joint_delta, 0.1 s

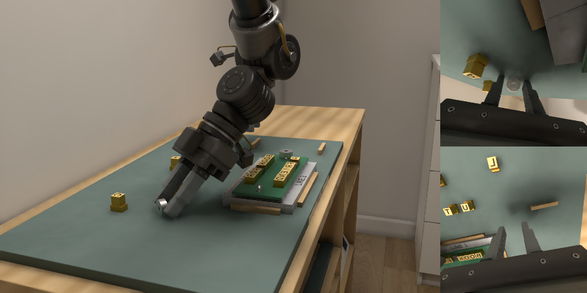R joints 109 12 -125 104 -56 11 -5, 506 -124 87, 0 0 -100, 8 -100 0, 31. L joints 102 -13 -144 104 -75 -11 79, 518 193 32, 40 55 -73, -81 59 0, 35. Torso joints 741. Base. Camera 165 732 307, 42 -86 -28, -90 -43 -3

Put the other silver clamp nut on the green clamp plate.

L500500500500500500500465
